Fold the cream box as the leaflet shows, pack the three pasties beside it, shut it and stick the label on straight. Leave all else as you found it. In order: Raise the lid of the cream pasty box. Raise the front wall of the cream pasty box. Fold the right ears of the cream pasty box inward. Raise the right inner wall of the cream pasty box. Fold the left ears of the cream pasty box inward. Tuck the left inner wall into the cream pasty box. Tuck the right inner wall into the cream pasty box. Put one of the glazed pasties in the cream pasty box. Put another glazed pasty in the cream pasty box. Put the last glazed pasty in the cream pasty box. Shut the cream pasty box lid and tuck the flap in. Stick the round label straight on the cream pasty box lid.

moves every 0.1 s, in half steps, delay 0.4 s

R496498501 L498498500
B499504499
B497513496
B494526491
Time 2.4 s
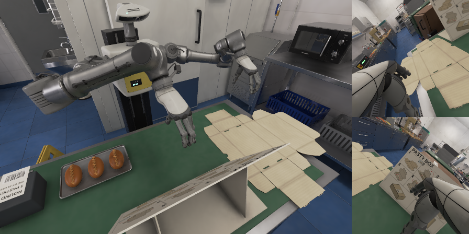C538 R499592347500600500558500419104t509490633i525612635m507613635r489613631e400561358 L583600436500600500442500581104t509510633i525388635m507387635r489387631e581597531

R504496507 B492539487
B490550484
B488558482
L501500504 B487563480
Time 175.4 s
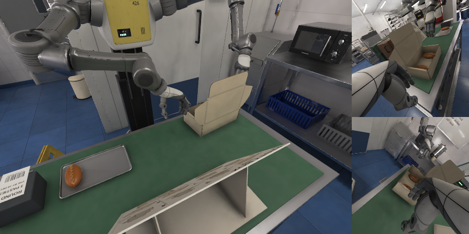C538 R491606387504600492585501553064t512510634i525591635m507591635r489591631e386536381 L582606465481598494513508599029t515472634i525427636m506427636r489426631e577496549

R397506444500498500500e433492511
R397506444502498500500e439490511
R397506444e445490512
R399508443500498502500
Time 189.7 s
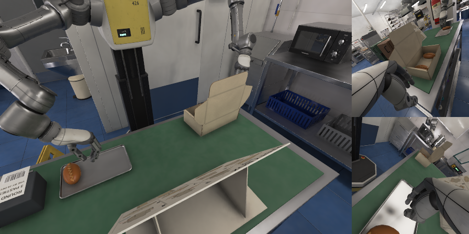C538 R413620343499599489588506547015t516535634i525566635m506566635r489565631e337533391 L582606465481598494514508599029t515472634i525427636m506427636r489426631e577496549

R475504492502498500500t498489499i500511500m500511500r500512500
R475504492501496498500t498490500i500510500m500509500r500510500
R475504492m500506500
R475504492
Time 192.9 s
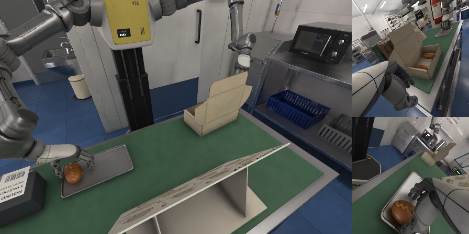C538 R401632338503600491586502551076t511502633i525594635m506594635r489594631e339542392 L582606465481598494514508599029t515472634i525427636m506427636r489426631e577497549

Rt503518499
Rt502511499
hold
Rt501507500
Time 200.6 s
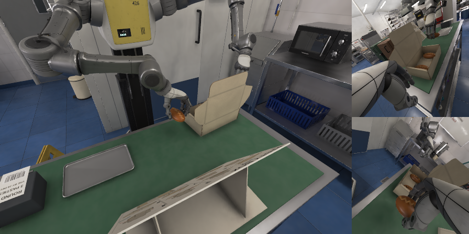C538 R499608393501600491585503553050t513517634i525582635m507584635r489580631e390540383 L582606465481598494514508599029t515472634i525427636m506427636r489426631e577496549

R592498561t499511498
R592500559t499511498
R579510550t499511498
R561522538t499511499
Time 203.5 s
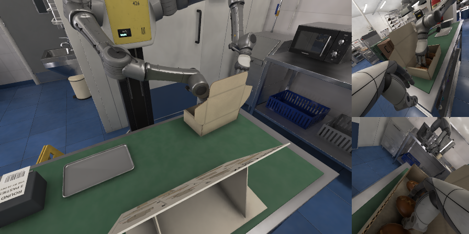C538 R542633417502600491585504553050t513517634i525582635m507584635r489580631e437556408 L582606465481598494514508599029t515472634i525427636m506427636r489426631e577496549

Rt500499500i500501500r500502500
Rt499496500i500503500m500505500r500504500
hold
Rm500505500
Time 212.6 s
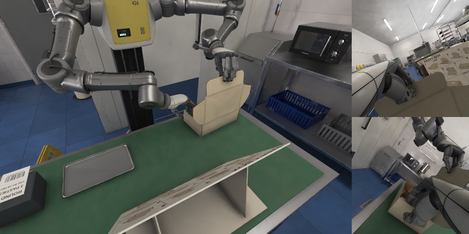C538 R507618404532593516579464550027t515529634i525572635m507572635r489573631e387561391 L548573404507580441457556571000t517457634i530444636m506444635r489445632e580524523

L491552513468500481500t503473487
L494554508468500481500t503473487e480566487
L499552502473500482500t503473487r500508496
L500548498476500486500t503472486i493517492
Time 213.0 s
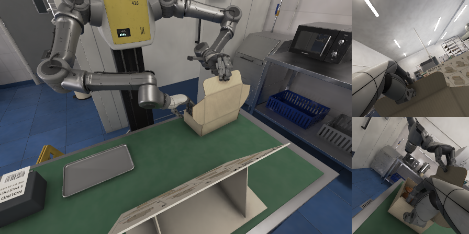C538 R507618404533593516579464550027t515529634i525573635m507572635r489573631e387561391 L546576408518562423467577554000t518456633i528442636m506443635r489444633e579536526

Ri500494499 L501546498478500487500t503471486i493516493m500509496
L503544495481500488500t504470486r500508497
L503526497493500496500t503471486
L500500500513500509500t503471486i498519491m499512495r500508496
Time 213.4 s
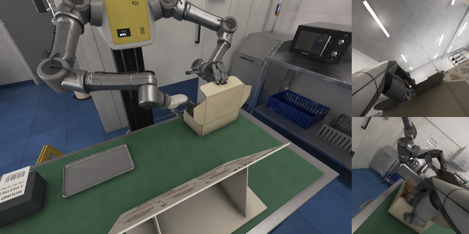C538 R507618404532593516579464550027t515529634i525572635m507572635r489573631e388561391 L544582410525540412479591535000t517457634i528444636m506442635r489442633e575548524

L500478500527502518500t503471486i499520491r500509496
L500470500532502521500t503471486
L503468495532500521500t504471487m499510496r500506498e522444513
L504466493532500521500t504470486m499509496e521440509
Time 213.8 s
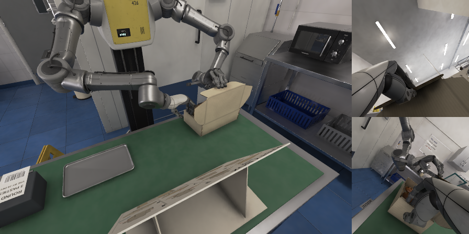C538 R507618404533593516579464550027t515529634i525572635m507572635r489573631e388561391 L545587410528523407488597520000t517457634i522442636m507440636r489440633e571557521

L503474495525500516500t504470486
L500486500t504471486
Lt503471486
Lt503471486
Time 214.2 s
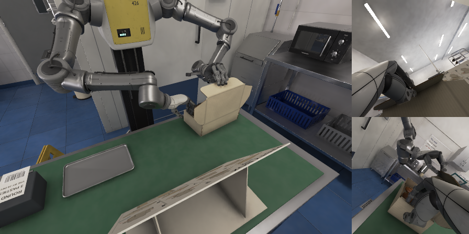C538 R507618404532593516579464550027t515529634i525572635m507572635r489573631e387561391 L545582410524543413477590538000t517457634i523444636m506442635r488442632e575548525

Lt503471486
Lt503471486
R498498500500500500500 Lt503471486
Lt503471486
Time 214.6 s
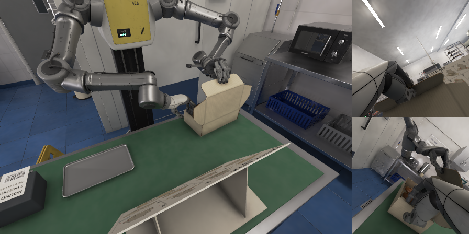C538 R507618404532593516579464550027t515529634i525572635m507572635r489573631e387561391 L545579409520554418471583548000t517456634i523443636m506442636r488442632e577542526

L500500500t503471486
Ri500503501 Lt503471486
R499498502i500505501 Lt503471486
Ri500505501 Lt503471486
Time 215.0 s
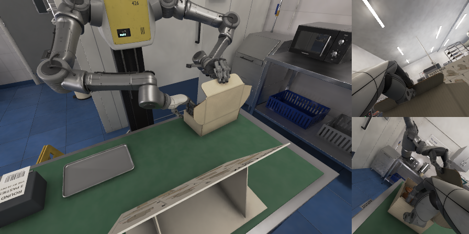C538 R507618404532593517579464550026t515529634i525570635m507572635r489573631e387561391 L545579409520554418471583547000t517456633i523443636m506442636r488442632e577542526

Ri500505501 Lt505463480i497524488m500512494r501507497e496518507
Lt505462478i496525487e486546526
Ri500503500 Lt505461477i496526486m499513493e477570541
Lt505461478e470582545
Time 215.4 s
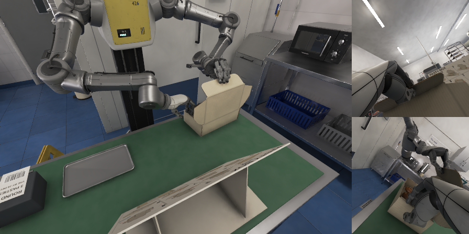C538 R507618404532593516579464550025t515529634i525568635m507572635r489573631e387561391 L545579409520554418471583547000t517456634i523443636m506442636r488442632e577542526

Ri501500500 Lt505461478i494527486e463586542
Ri500499500 Lt505461478e455590541
Lt505461478e446594539
Lt505461477i494527485e439596534
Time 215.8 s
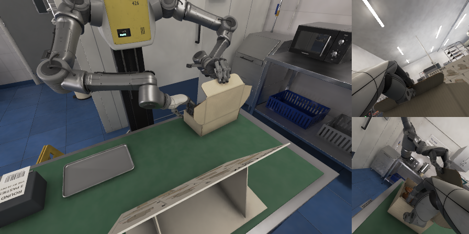C538 R507618404532593516579464550027t515529634i525573636m507572635r489573631e387561391 L545579409520554418471583548000t518456633i525443636m507442636r489442632e575549531

Ri500499500 Lt505461477e431596528
Lt505461477e423596522
Lt505461477e415594516
Lt505461477i494527485e409588509
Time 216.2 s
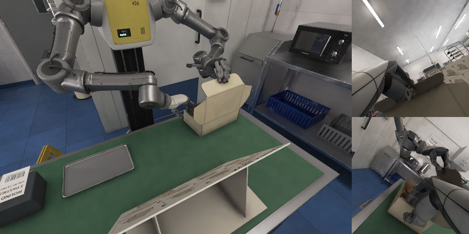C538 R507618404532593516579464550027t515529634i525573635m507572635r489573631e387561391 L545579409520554418471583548000t518456633i525444636m505443636r489442632e567566540

Lt505461477e405582501
Lt505461477r500506498e405576493
Lt505461477m501513493e406568489
Lt505461477i494528485e409558484
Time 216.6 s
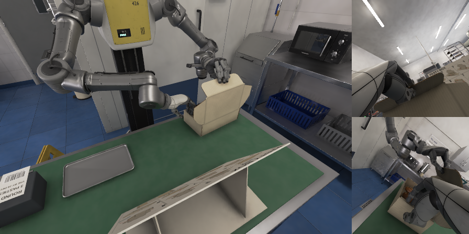C538 R507618404532593516579464550027t515529634i525573636m507572635r489573631e387561391 L545579409520554418471583548000t518456633i525444636m505443636r489443632e553584545

Ri500498499 Lt505461477r500507497e414550479
Lt505461477m499512494e418542478
Lt505461477i494528484e423536474
Lt506461477e425530474
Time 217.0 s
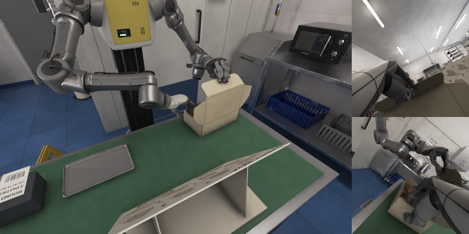C538 R507618404532593516579464550027t515529634i525573636m507572635r489573631e387561391 L545579409520554418471583548000t518456633i525444636m505443636r489442633e535598545

Rt499496500i500503500m500503500r500504500 Lt503475489i496518492m500507497r500504498e440524474
Rt499493500i500508501m500507500r500507500 L499500502t500495498i500503499m500501499r500501500
Rt498490500i500511501m500510500r500510500 L499498502502500501500t500501500i499499500m500499500r500499500
Rt498489500i500513500m500511500r500511500 Li498499500
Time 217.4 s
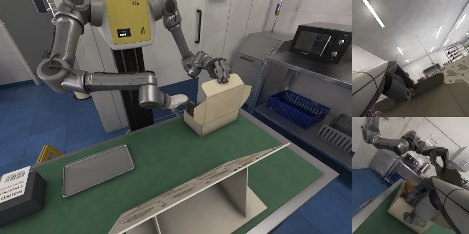C538 R507618404532593516579464550027t515529634i525572635m507572635r489573631e387561391 L545579409520554418471583548000t518456633i525444636m506443636r489442633e519607542

Rt498489500i500511500m500511500r500511500 L499496502i499499500m500499500r500499500
Rt499491500i500508500m500508500r500509500 Lt500500499r500499500
Rr500505500 L492488510502500501500t500503499i499496499m500496499r500496500
L482474527505500503500t499508500i499490499m500492499r500491499
